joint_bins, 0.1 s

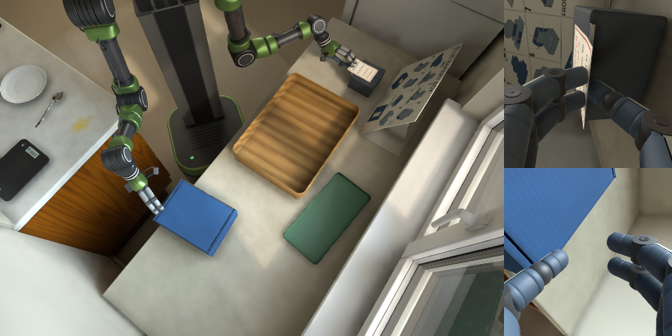R joints 9 11 109 9 -105 -26, 642 -228 958, 79 31 -53, 49 19 85, 32, tips 0 -25 145, 12 24 146, -12 24 146. L joints 94 -2 101 32 -78 -58, 214 714 879, 78 59 -21, -16 -13 -98, 0, tips 0 7 145, 12 -8 146, -12 -8 147. Torso joints 613. Base. Camera 1046 45 2120, -36 8 -93, 28 96 -3

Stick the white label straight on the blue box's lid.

128 128 128 128 128 128 66 128 128 128 128 128 128 128 128 128 129 128 129 128 127 128 1 128 128 128 128 129 128 128 128 128 128 128 128 128
